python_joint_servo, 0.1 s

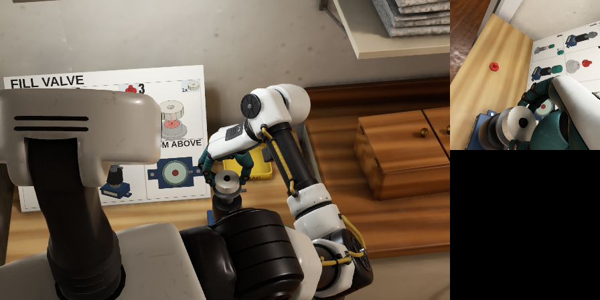R joints 17 36 98 68 -92 -51, 457 -319 161, 0 0 -100, 44 90 0, 41, tips 14 18 124, 25 74 125, 7 74 125, -10 42 56, -22 42 51. Torso joints 459. Base. Camera -419 8 1187, 66 -24 -71, -34 -94 0
arm.servo_j([0.301, 0.621, 1.717, 1.188, -1.604, -0.896])
arm.gripper.move(0.041)
arm.move_thumb(0.014, 0.018, 0.124)
arm.move_index(0.025, 0.074, 0.125)
arm.move_middle(0.007, 0.074, 0.125)
arm.move_ring(-0.010, 0.042, 0.056)
arm.move_little(-0.022, 0.042, 0.051)
torso.move(0.459)
base.move(0.000, 0.000, 0.000)

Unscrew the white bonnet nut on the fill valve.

arm.servo_j([0.469, 0.538, 1.513, 1.217, -1.906, -1.316])
arm.gripper.move(0.027)
arm.move_thumb(0.017, 0.040, 0.119)
arm.move_index(0.023, 0.062, 0.123)
arm.move_middle(0.006, 0.062, 0.121)
arm.move_ring(-0.010, 0.042, 0.057)
